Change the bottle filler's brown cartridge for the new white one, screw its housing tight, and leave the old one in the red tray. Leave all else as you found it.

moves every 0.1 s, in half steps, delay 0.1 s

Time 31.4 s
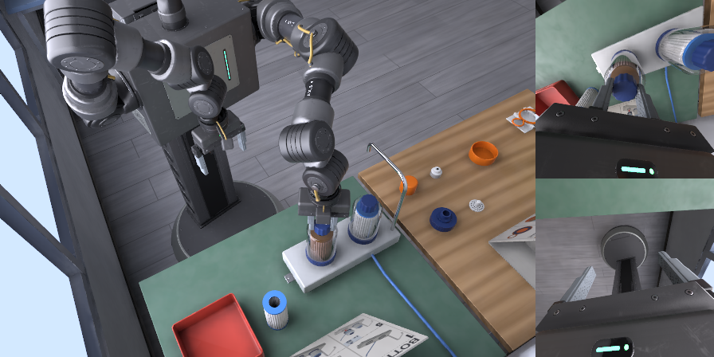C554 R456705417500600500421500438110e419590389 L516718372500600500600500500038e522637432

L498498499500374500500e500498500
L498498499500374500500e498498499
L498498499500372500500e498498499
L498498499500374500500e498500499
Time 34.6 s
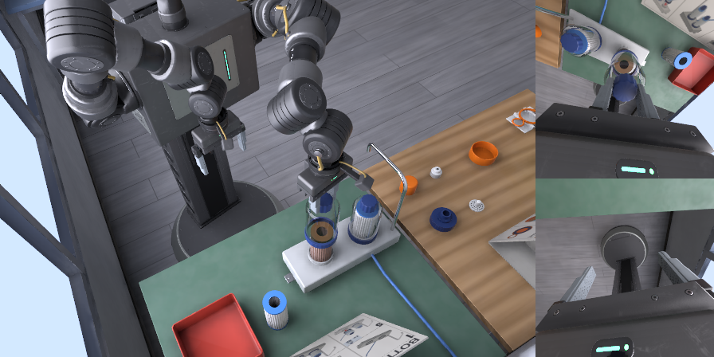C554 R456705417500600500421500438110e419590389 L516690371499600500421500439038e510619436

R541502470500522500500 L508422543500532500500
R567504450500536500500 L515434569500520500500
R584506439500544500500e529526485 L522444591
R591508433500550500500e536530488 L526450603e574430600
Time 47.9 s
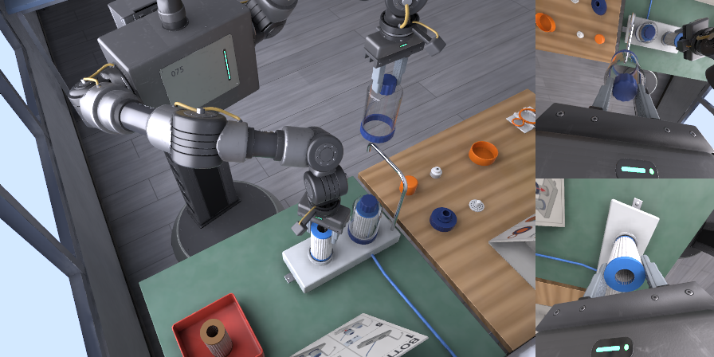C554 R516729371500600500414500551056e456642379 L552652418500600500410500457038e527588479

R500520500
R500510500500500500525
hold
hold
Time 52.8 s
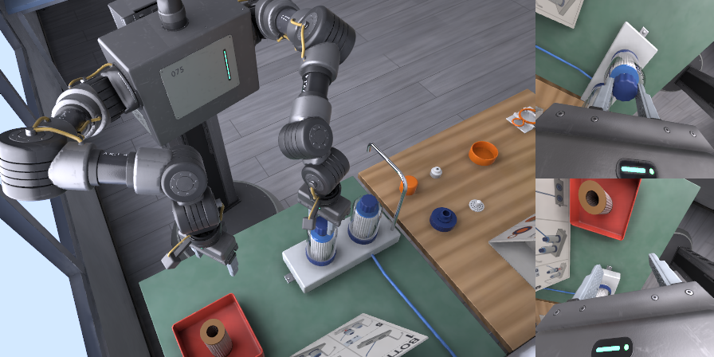C554 R456709346500600500414500551081e397622351 L516718372500600500430500571038e520630434

L498500499500626500500e500500500
L498500499500626500500e498500499
L498500499500626500500e500502500
L498500499500628500500e498500499
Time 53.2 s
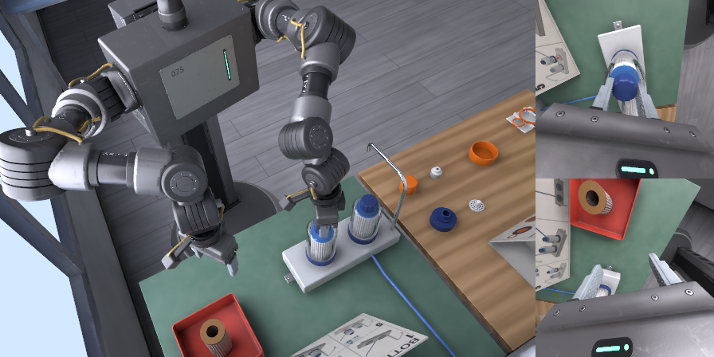C554 R456709346500600500414500551081e397622351 L516718372500600500505500600038e520630434

L498500499500626500500e498500499
L498500499500626500500e498500499
L498500499500626500500e500500500
R500500500 L498500499500626500500e501502498
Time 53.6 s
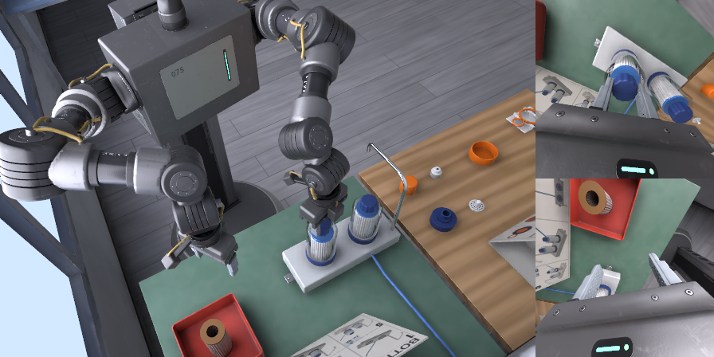C554 R456709346500600500414500551081e397622351 L516718371500600500578500563038e520630434

L498500499500626500500e501502498
L498500499500626500500e500500500
L498500499500626500500e500502500
L498500499500628500500
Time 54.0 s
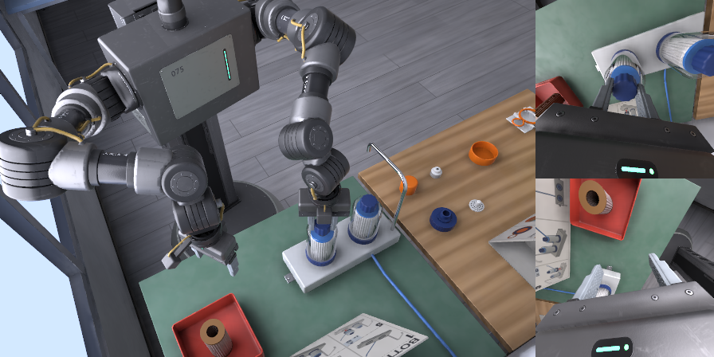C554 R456709346500600500414500551081e397622351 L516718371500600500599500485038e520631434

L500500500500626500500e498500499
L500500500500626500500e500502500
L500500500500626500500e503504499
L498500499500626500500
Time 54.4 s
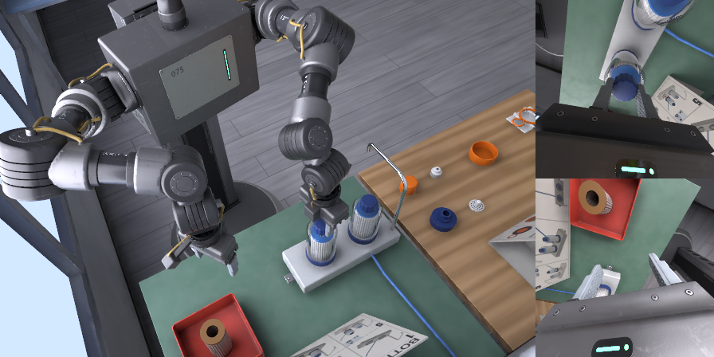C554 R456709346500600500414500551081e397622351 L516718371500600500555500416038e519630434

L498500499500626500500
L498500499500626500500
L498500499500622500500
L500500500500612500512
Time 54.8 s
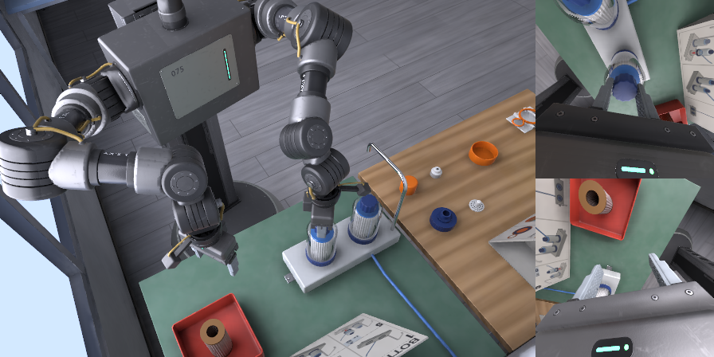C554 R456709346500600500414500551081e397622351 L516718372500600500475500403038e517627434

L500500500500574500500
L500500500500534500500
hold
L502500501500492500500
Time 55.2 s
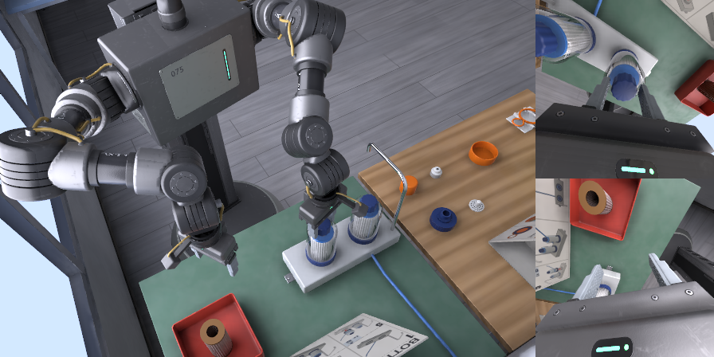C554 R456709346500600500414500551081e397622351 L516718371500600500429500430050e515624435

L500500500500452500500
L500500500500410500500
L500500500500380500500
L500500500500374500500e524534494
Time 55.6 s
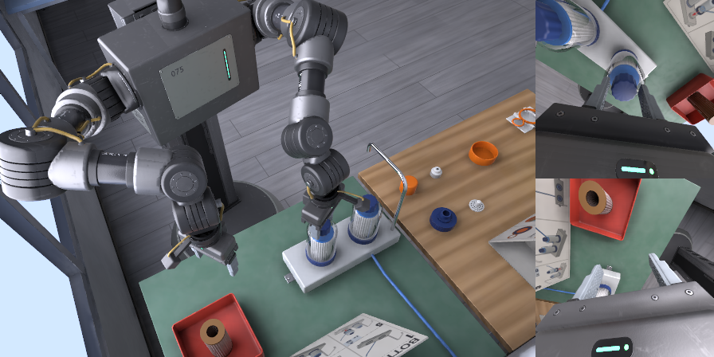C554 R456709346500600500414500551081e397622351 L516718371500600500450500413050e516626434

L500500500500372500500
L499500502500374500500
L501500503501376498500
L500500500501374498500
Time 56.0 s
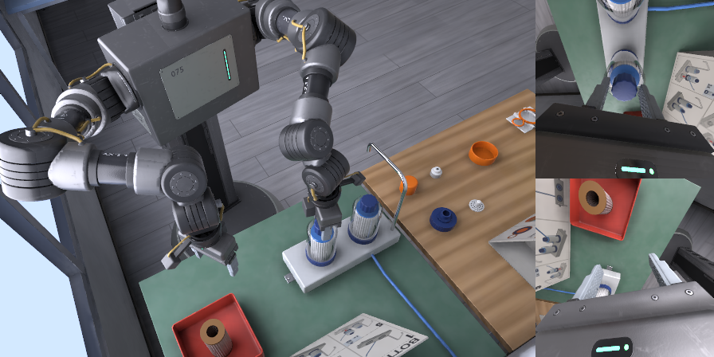C554 R456709346500600500414500551081e397622351 L516718371499600500532500405050e520632434

L500500500500374500500
L500500500500374500500e504510500
L500500500500374500500
L499500502500374500500e498498499
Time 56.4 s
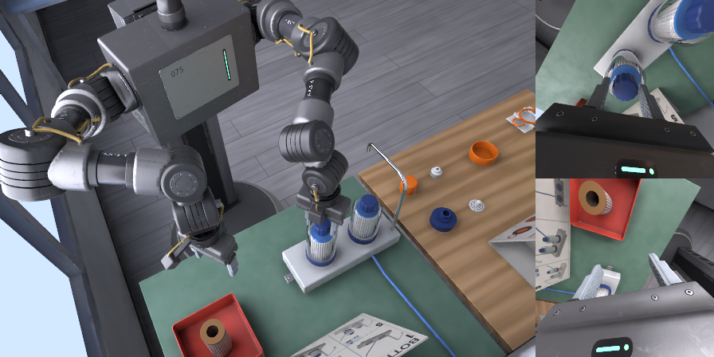C554 R456709346500600500414500551081e397622351 L516718371500600500591500460050e522636433

L499500502500374500500e500498500
L500498500500374500500e497494501
L500500500500374500500e498500499
L500500500500374500500e500498500
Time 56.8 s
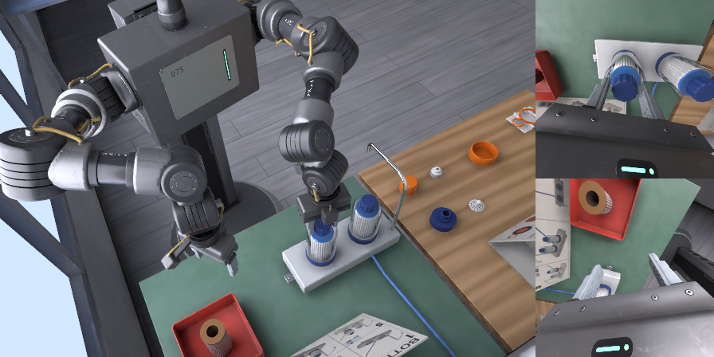C554 R456709346500600500414500551081e397622351 L516718371500600500591500540050e522636433

L500500500500376500500e500500500
L500500500500374500500e499502497
L499500502500374500500e502502501
L500498500500374500500e500498500
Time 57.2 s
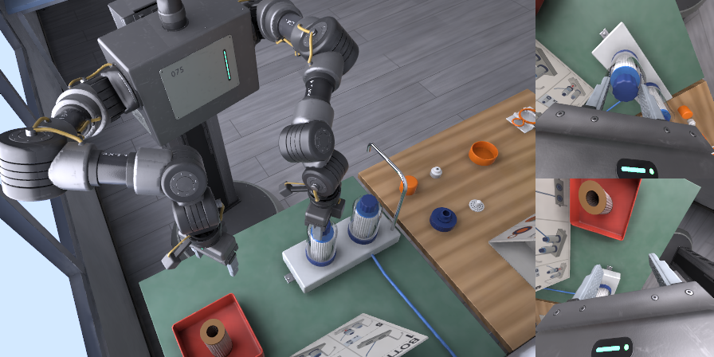C554 R456709346500600500414500551081e397622351 L516719371500600500531500595050e522636433

L500500500500374500500e498498499
L500500500500374500500e498500499
L499500502500372500500e500500500
L499500502500374500500e500500500
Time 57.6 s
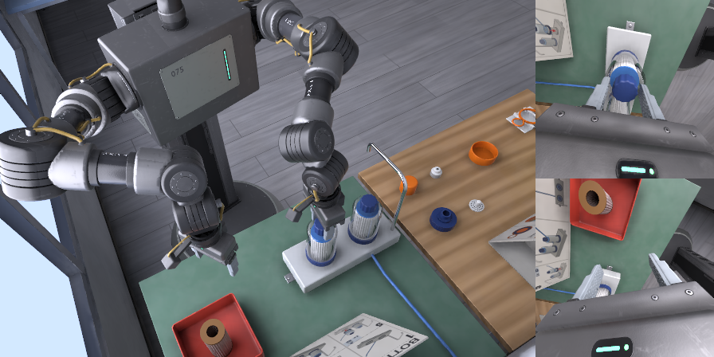C554 R456709346500600500414500551081e397622351 L516719371500600500450500587050e522636433

L500498500500374500500e498500499
L500500500500374500500e498500499
L500500500500374500500e500500500
L500500500500374500500e502502501
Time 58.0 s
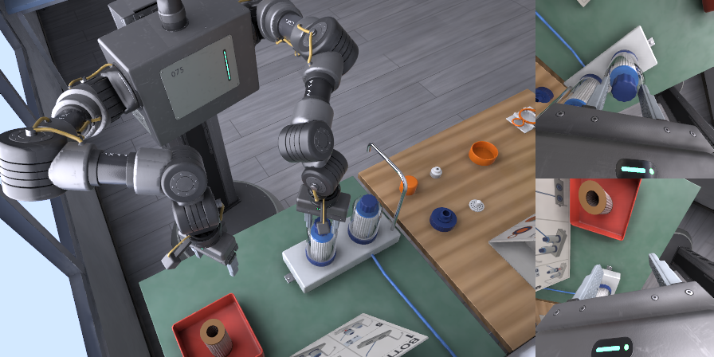C554 R456709346500600500414500551081e397622351 L516718371500600500402500522050e522636433

L500500500500374500500
L500500500500378500500e504512500
L501500503499398502500
L502498501500428500500
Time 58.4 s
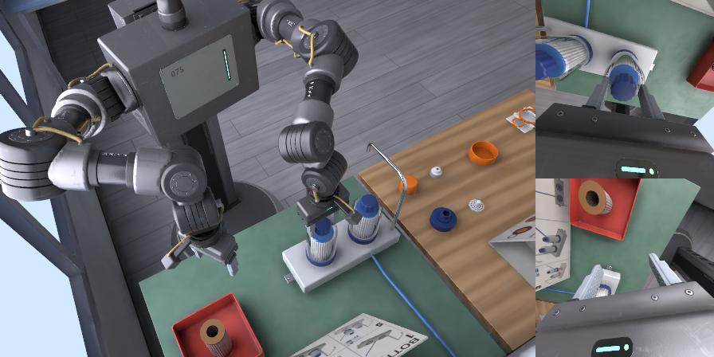C554 R456709346500600500414500551081e397622351 L516719371500600500418500442050e522638432

L499500502500462500500
hold
L500500500500498500500
L500500500500500500460
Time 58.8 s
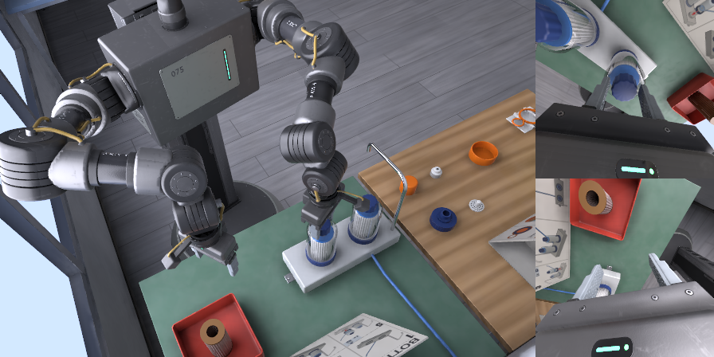C554 R456709346500600500414500551081e397622351 L516718371500600500442500419050e523639432

L500500500500500500460
L499500502500500500460
L500498500500500500460
L498498499500500500490
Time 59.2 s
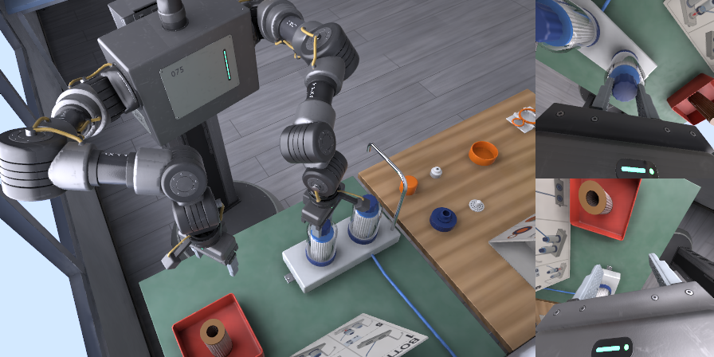C554 R456709346500600500414500551081e397622351 L516719372500600500442500419039e523639432

L498498499500500500490
L500498500499500502490
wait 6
L498500499500548500500
L498500499500594500500
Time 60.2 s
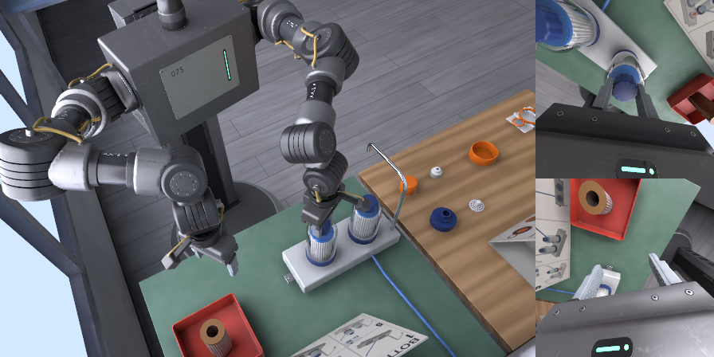C554 R456709346500600500414500551081e397622351 L516719372500600500442500419038e523639432

L498500499500624500500e491470507
L498500499500626500500
L498500499500626500500
L498500499500626500500
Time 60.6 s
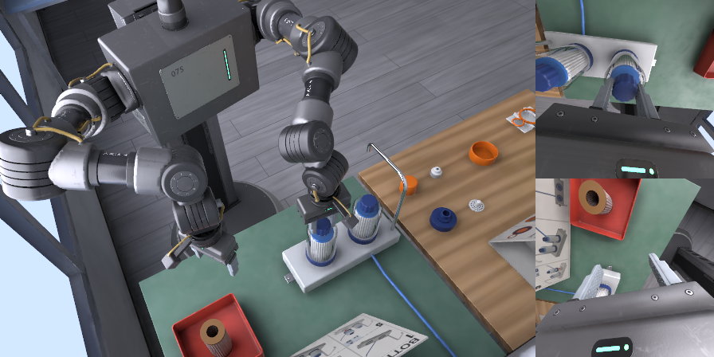C554 R456709346500600500414500551081e397622351 L516719372500600500403500475038e521635433

L498500499499626502500
L498500499500626500500e497490503
L498500499500626500500e501498503
L498500499500626500500e502502501
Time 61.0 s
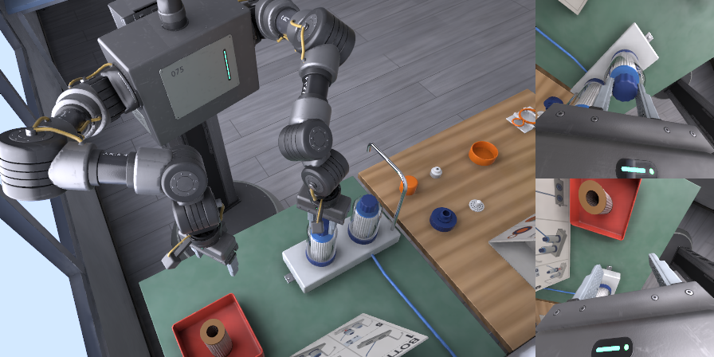C554 R456709346500600500414500551081e397622351 L516719372500600500416500555038e520631434

L498500499500628500500e500500500
L498500499500626500500
L498500499500626500500e500500500
L498500499500626500500e503504499
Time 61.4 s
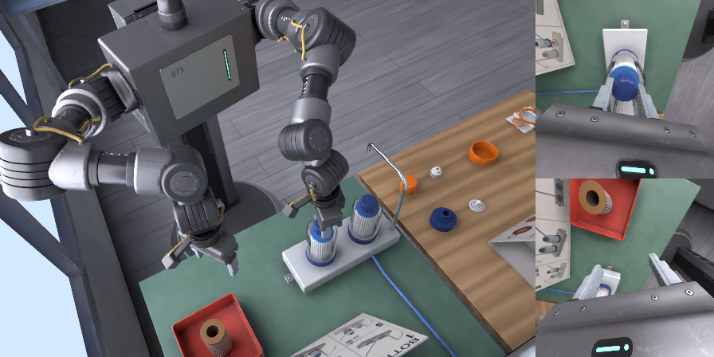C554 R456709346500600500414500551081e397622351 L516719372500600500485500599038e520631434

L498500499500626500500e503506499
L498500499502626501500e498502499
L498500499502626501500e498502499
L498500499502626501500e498500499
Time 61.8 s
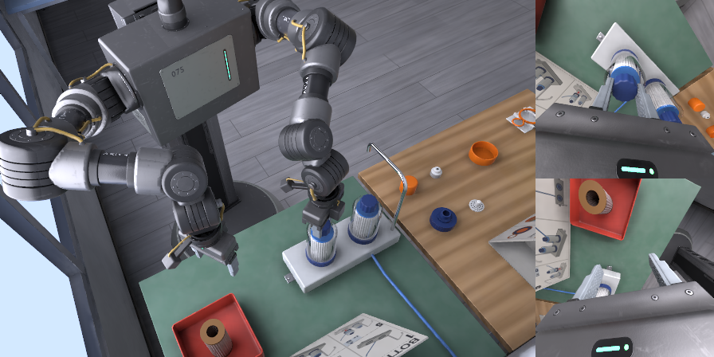C554 R456709346500600500414500551081e397622351 L516719371500600500563500577038e520631434

L498500499500626500500e498500499
L498500499500626500500e500502500
L498500499500626500500e498500499
L498500499500626500500e498500499
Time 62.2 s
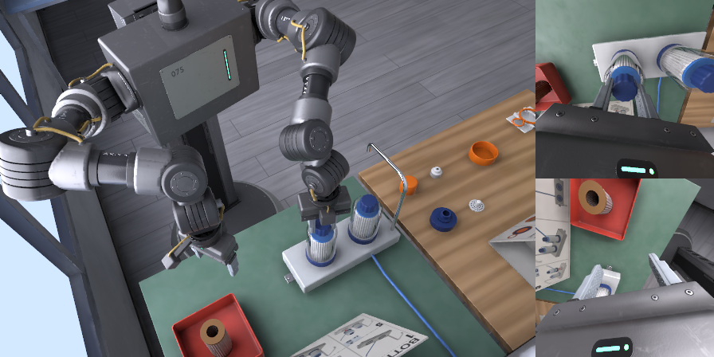C554 R456709346500600500414500551081e397622351 L516719371500600500600500506038e520631434

L498500499500626500500e498500499
L498500499500626500500e500500500
L498500499500626500500e500500500
L498500499500626500500e501504498
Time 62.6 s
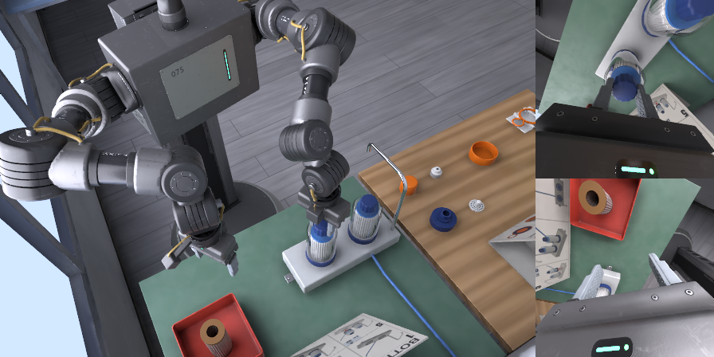C554 R456709346500600500414500551081e397622351 L516719372500600500571500429038e520631434

L498500499500628500500
L498500499500628500500
L498500499500626500500
L498500499500622500500
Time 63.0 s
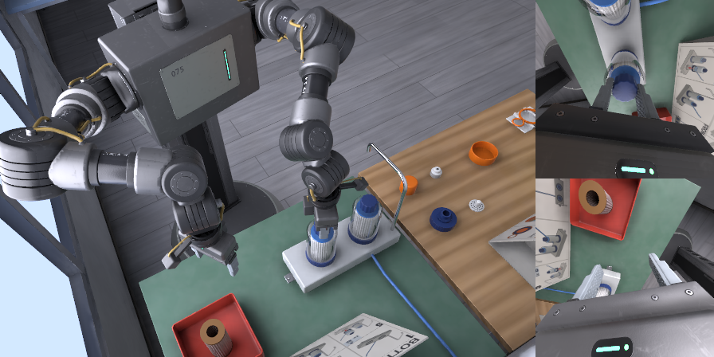C554 R456709346500600500414500551081e397622351 L516719372500600500495500400038e519630434

L498500499500600500500
L498500499500572500512
L498500499500538500500
hold
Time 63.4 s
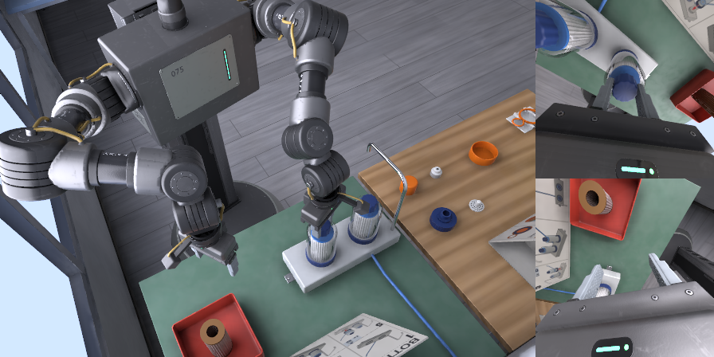C554 R456709346500600500414500551081e397622351 L516720372500600500434500425038e516626434

L498500499500502500500
hold
hold
L502500501500492500500
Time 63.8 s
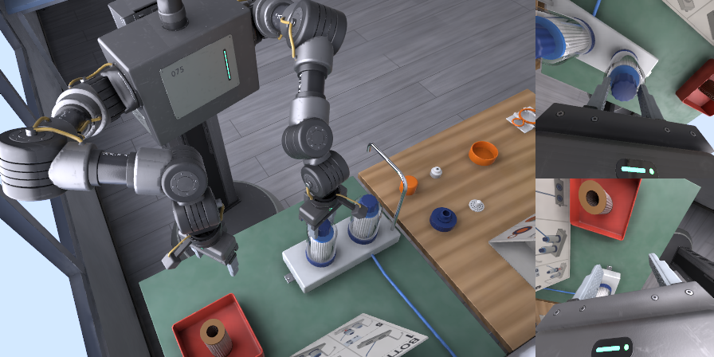C554 R456709346500600500414500551081e397622351 L516720371500600500429500430050e515625434

L502500501500452500500
L502500501500408500500
L500500500500380500500
L500500500500376500500
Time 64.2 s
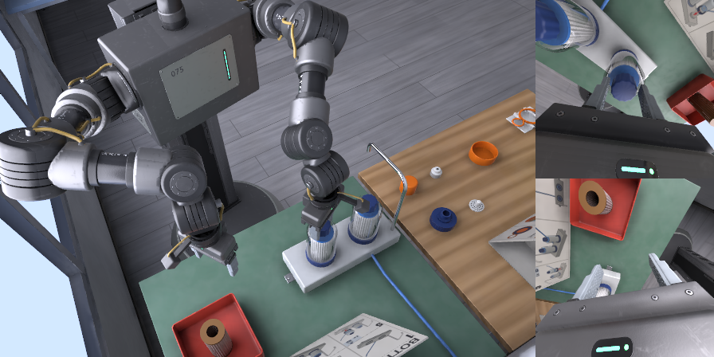C554 R456709346500600500414500551081e397622351 L516720371500600500451500413050e517627434

L500500500500374500500e523534496
L502498501500374500500
L501500503500372500500
L500500500501374498500
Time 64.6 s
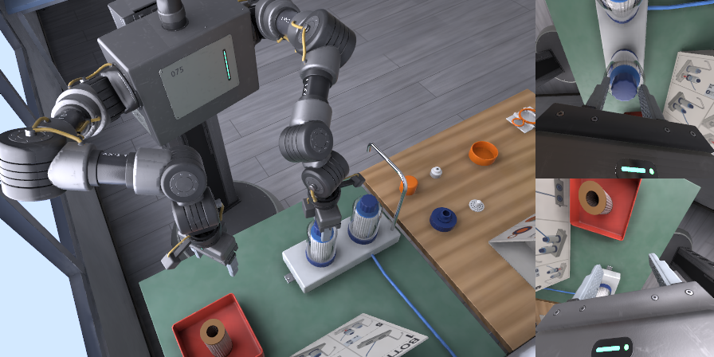C554 R456709346500600500414500551081e397622351 L516720371499600500531500405050e521633433

L500500500501374498500
L498500499500376500500e501510496
L499500502500374500500e502502501
L499500502500374500500e500498500
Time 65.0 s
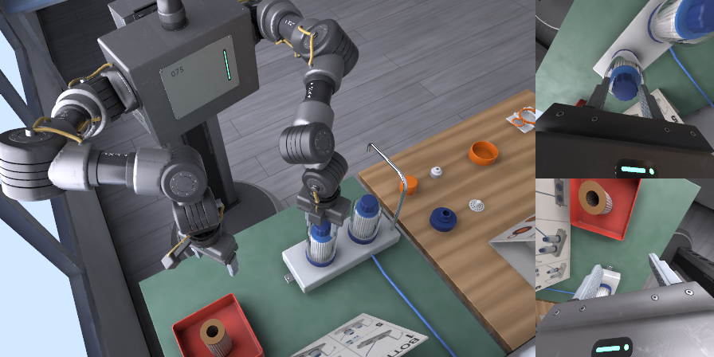C554 R456709346500600500414500551081e397622351 L516720371500600500591500459050e522637432

L499500502500374500500e502502501
L500500500500374500500e500498500
L500500500500374500500e498498499
L500498500500372500500e500500500
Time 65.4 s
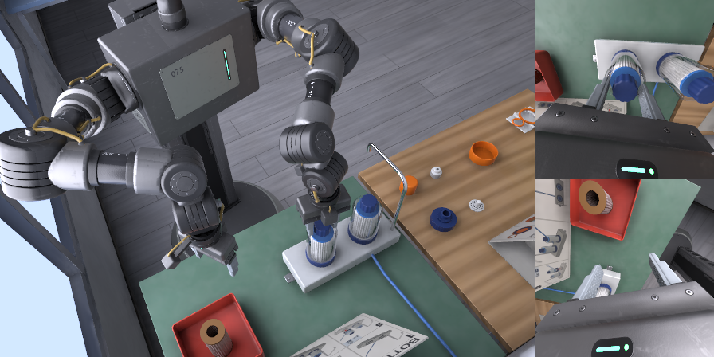C554 R456709346500600500414500551081e397622351 L516720372500600500592500540050e522637432

L500500500500374500500e500500500
L500500500500374500500e500502500
L500500500500374500500e498498499
L499500502500374500500e500500500
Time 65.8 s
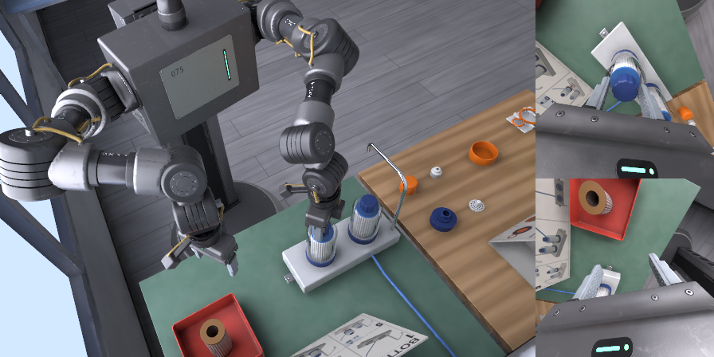C554 R456709346500600500414500551081e397622351 L516720371500600500531500595050e522637432

L499498502500374500500e498496499
L500500500500374500500e498500499
L500500500500374500500e497502497
L502500501500374500500e500502500
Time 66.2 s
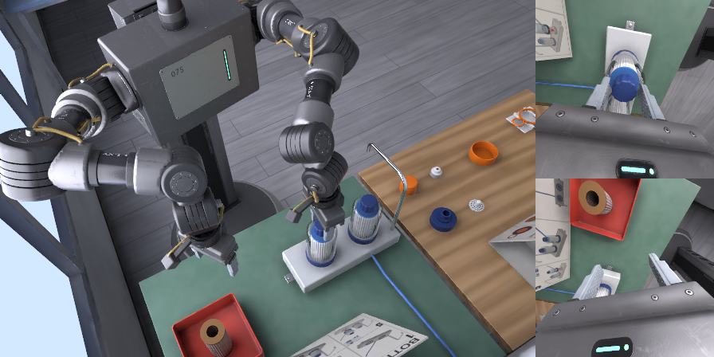C554 R456709346500600500414500551081e397622351 L516719371500600500450500587050e522637433

L500500500500374500500e500500500
L500500500500374500500e499496502
L499500502500374500500e500500500
L499498502500374500500e502502501
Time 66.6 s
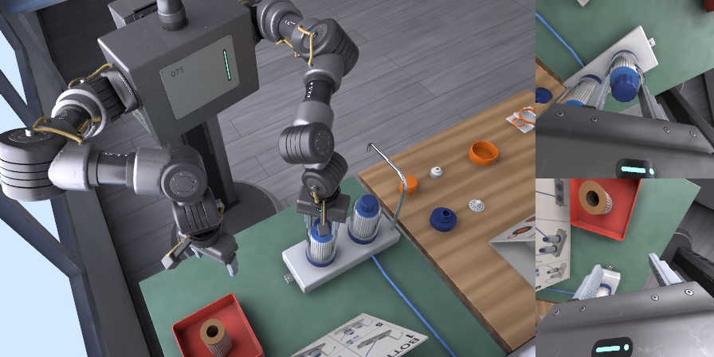C554 R456709346500600500414500551081e397622351 L516720371500600500402500521050e522637432

L500498500500374500500
L500500500500378500500
L502502501500398500500e504510500
L502500501500428500500
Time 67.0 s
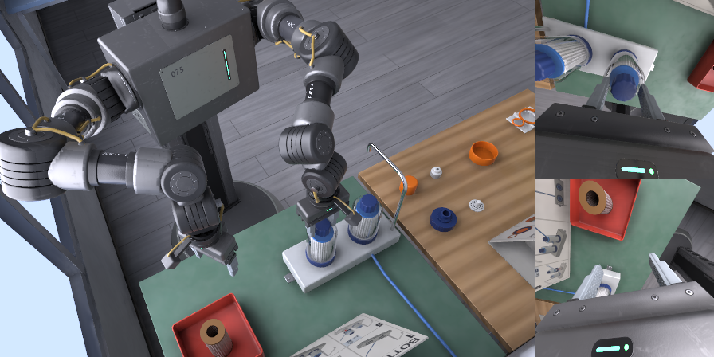C554 R456709346500600500414500551081e397622351 L516719371500600500418500442050e522639432

L500498500500462500500
L497500501
hold
L502500501500500500460
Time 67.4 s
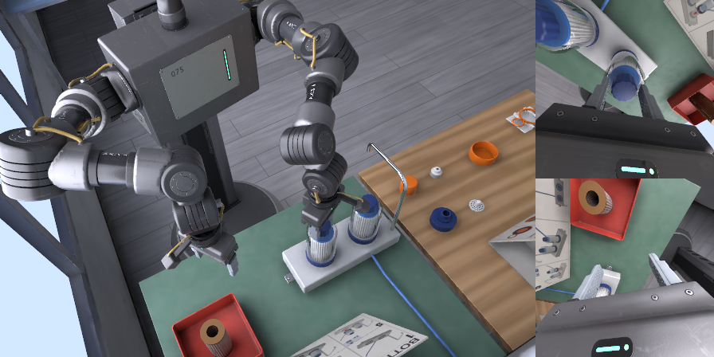C554 R456709346500600500414500551081e397622351 L516720371500600500442500419050e523640432

L500500500500500500460
L499498502500500500460
L499498502500500500460
hold
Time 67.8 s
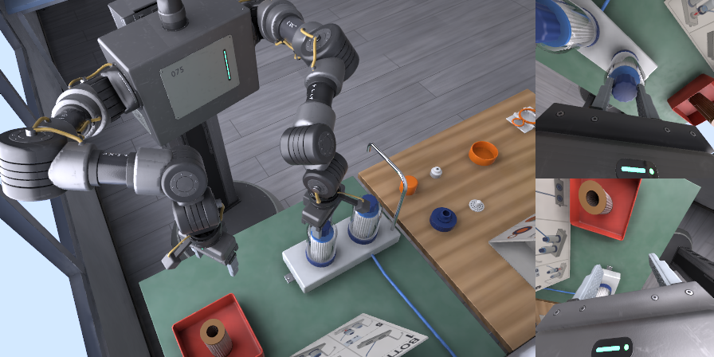C554 R456709346500600500414500551081e397622351 L516720371500600500442500419039e523640432

hold
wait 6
L498500499500548500500
L498500499499594502500
L498500499499624502500
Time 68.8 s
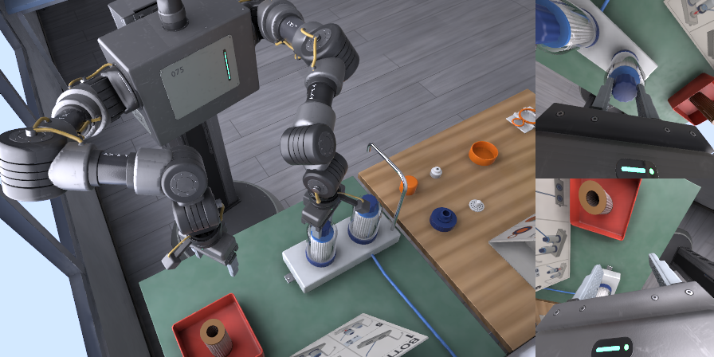C554 R456709346500600500414500551081e397622351 L516720371500600500436500423038e523639432

L498500499499626502500
L498500499499626502500e491468507
L498500499499626502500
L498500499499626502500
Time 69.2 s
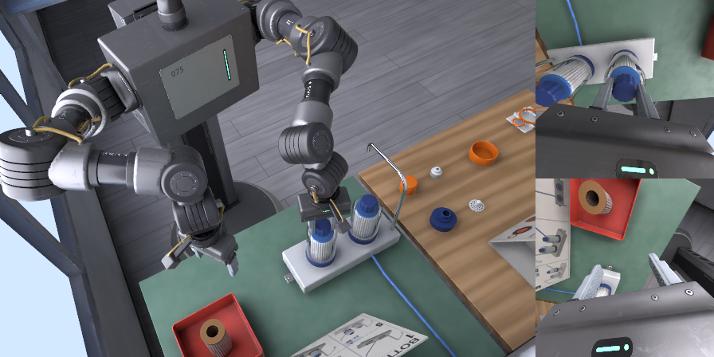C554 R456709346500600500414500551081e397622351 L516720371500600500400500495038e521635433

L500500500500626500500e499492504
L500500500500626500500e502500501
L500500500500626500500e503504499
L500500500500626500500e501504498
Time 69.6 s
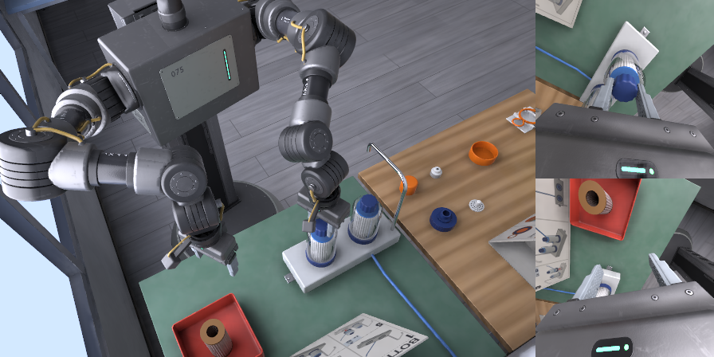C554 R456709346500600500414500551081e397622351 L516720371500600500429500571038e520632433

L500500500500628500500
L500500500500626500500e500500500
L500500500500626500500e499500497
L500500500500626500500e501504498
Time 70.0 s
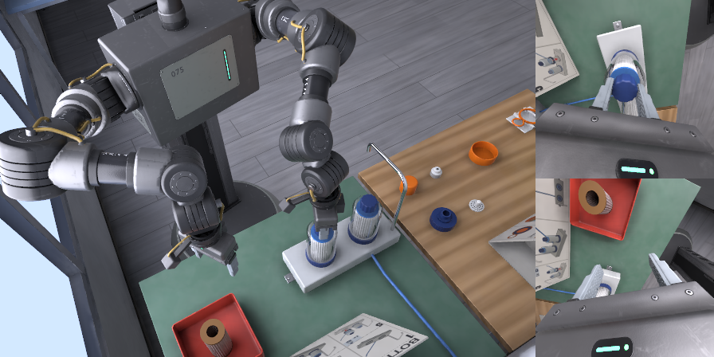C554 R456709346500600500414500551081e397622351 L516720372500600500505500600038e520631434

L500500500500626500500e499502497
L500500500500626500500e499504497
L498500499500626500500e499502497
L498500499500628500500e497502497
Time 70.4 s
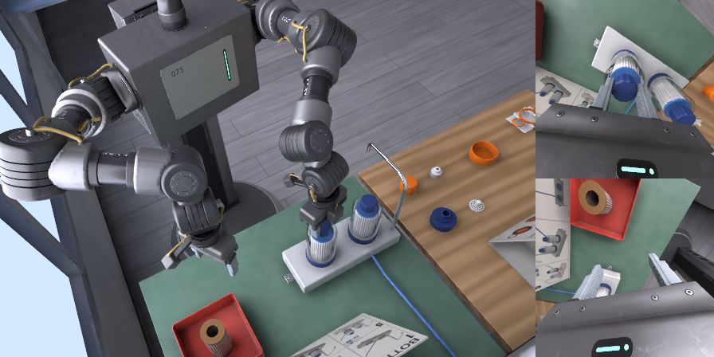C554 R456709346500600500414500551081e397622351 L516720372500600500577500563038e520632434

L498500499500626500500e496498499
L498500499500626500500e496500499
L498500499500626500500e498500499
L498500499500626500500e498500499
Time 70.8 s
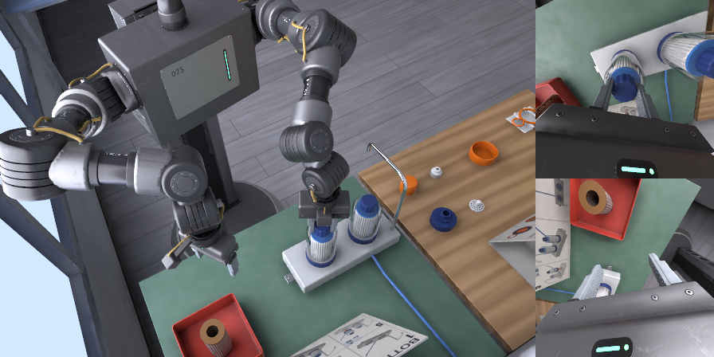C554 R456709346500600500414500551081e397622351 L516720372500600500599500485038e520632434

L498500499500628500500e498500499
L498500499500628500500e502502501
L498500499500628500500e500502500
L498500499500626500500
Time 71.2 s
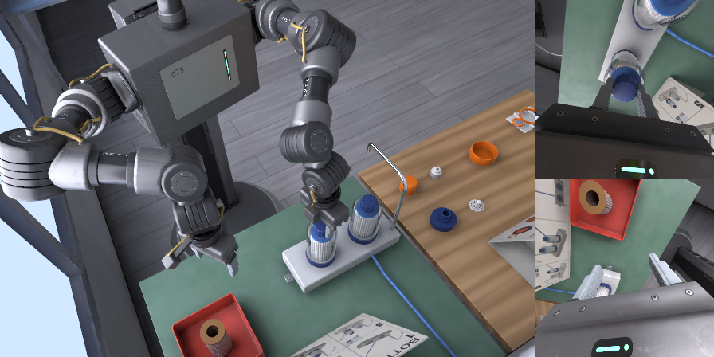C554 R456709346500600500414500551081e397622351 L516721372500600500555500416038e520632433

L498500499500622500500
L498500499500602500500
L498500499500580500500
L498500499500574500500
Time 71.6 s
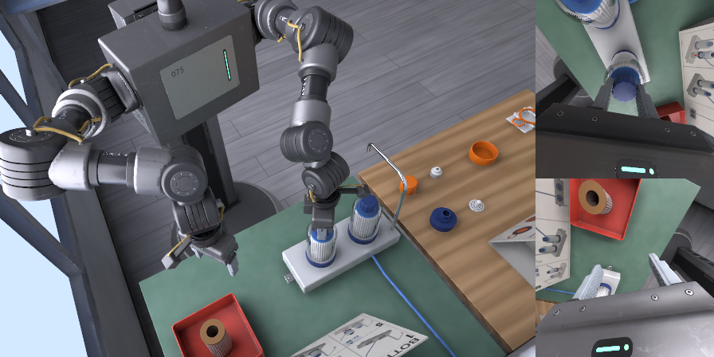C554 R456709346500600500414500551081e397622351 L516721372500600500480500402038e518630434

L498500499500576500500
L498500499500568500500
L498500499500550500500
L501500498500530500500
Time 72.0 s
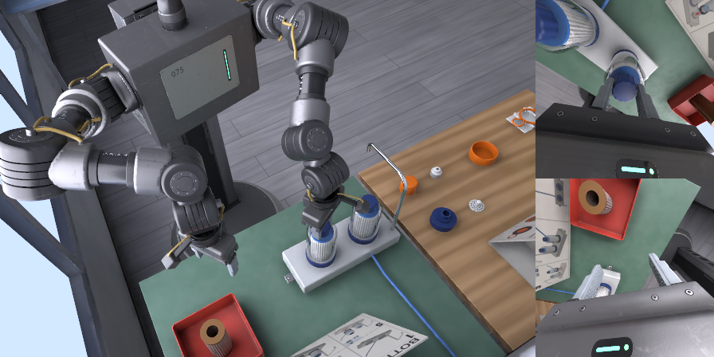C554 R456709346500600500414500551081e397622351 L516721372500600500439500421039e516627434

hold
hold
hold
L500500500500506500517
hold
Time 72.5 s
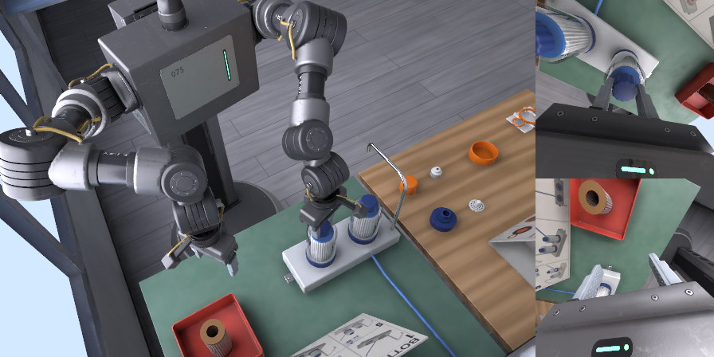C554 R456709346500600500414500551081e397622351 L516721372500600500431500428038e515626434

hold
hold
hold
hold
